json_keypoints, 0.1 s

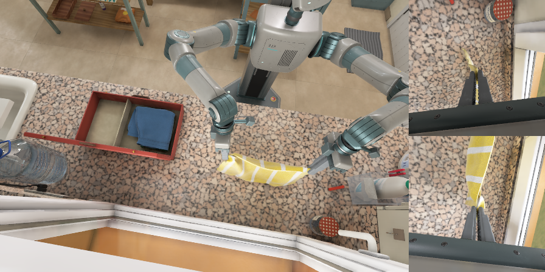R 730 -207 1161, 30 17 -94, 95 0 31, 5. L 729 129 1161, 31 -14 -94, 95 0 31, 6. Base. Camera 940 -261 1987, -31 -5 -95, -17 98 1
{"right": {"points": [693.9, -227.1, 1273.8, 718.5, -206.8, 1157.4, 742.2, -206.6, 1165.1]}, "left": {"points": [692.3, 145.8, 1273.7, 741.5, 129.0, 1164.7, 716.7, 129.0, 1156.7]}, "base": [0.0, 0.0, 0.000]}

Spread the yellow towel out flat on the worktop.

{"right": {"points": [669.2, -228.2, 1244.0, 695.0, -207.5, 1128.2, 716.8, -207.3, 1135.3]}, "left": {"points": [667.7, 145.5, 1243.6, 717.6, 128.7, 1134.9, 691.5, 128.6, 1126.4]}, "base": [0.0, 0.1, 0.000]}
